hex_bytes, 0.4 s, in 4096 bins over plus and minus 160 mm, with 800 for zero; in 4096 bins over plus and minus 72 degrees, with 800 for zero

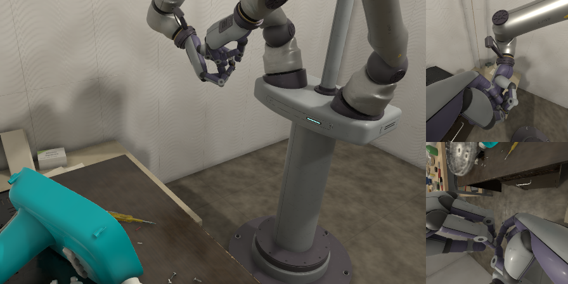R 83 340 999, 99 4 -12, -9 85 -51, 0, tips 17 42 113, 24 57 115, 5 32 79, -11 28 71. L 60 307 980, 26 81 53, 96 -21 -16, 16, tips 16 -35 137, 24 -68 138, 6 -67 137, -11 -29 80. Camera 1340, 3 49 87, 100 -5 0

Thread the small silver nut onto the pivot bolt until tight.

800800801800800800FFF8008008008008008008008008008008008008027FA8078028022DAD6B8008008008008008008008008008017F8839
